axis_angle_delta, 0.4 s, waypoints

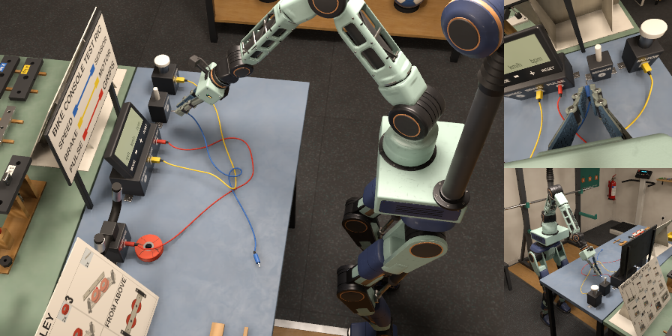R 677 -120 101, 66 1 -75, 1 -100 -1, 10. Base. Camera 207 1069 1523, 13 -57 -81, -99 -17 -4

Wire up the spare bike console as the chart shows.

position: 1.1 -3.8 -3.5; rotation: 0.02 -0.40 0.92 0.6; gripper: 0.0
base: 0.0 0.0 0.0
